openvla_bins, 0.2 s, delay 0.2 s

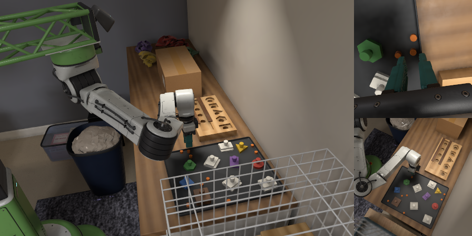R 49 108 1223, 8 82 57, -23 -54 81, 24. Base. Camera 852, -7 -82 -57

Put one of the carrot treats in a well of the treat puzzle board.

128 138 135 128 128 128 66 128 128 128
